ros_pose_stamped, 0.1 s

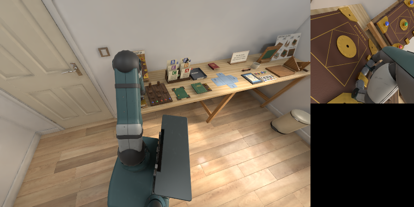R 153 -518 52, -18 -8 -98, 41 -91 0, 6, tips 18 32 106, 19 61 107, 6 45 63. Base. Head -82 52. Camera -49 102 774, 9 -61 -79, -99 -14 0
pose: {position: {x: 0.1528, y: -0.5181, z: 0.0519}, orientation: {x: 0.973, y: 0.208, z: -0.095, w: 0.019}}
gripper: {position: 0.0060}
thumb: {thumb_x: 0.0178, thumb_y: 0.0323, thumb_z: 0.1057}
index: {index_x: 0.0189, index_y: 0.0612, index_z: 0.1073}
middle: {middle_x: 0.0065, middle_y: 0.0455, middle_z: 0.0625}
base: {forward: 0.0000, left: 0.0000, turn_left: 0.000}
head: {pan: -1.430, tilt: 0.906}

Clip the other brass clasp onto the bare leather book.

pose: {position: {x: 0.1533, y: -0.5177, z: 0.0479}, orientation: {x: 0.973, y: 0.209, z: -0.094, w: 0.012}}
gripper: {position: 0.0000}
thumb: {thumb_x: 0.0178, thumb_y: 0.0388, thumb_z: 0.1027}
index: {index_x: 0.0199, index_y: 0.0537, index_z: 0.1043}
middle: {middle_x: 0.0065, middle_y: 0.0455, middle_z: 0.0624}
base: {forward: -0.0001, left: 0.0000, turn_left: -0.001}
head: {pan: -1.428, tilt: 0.906}
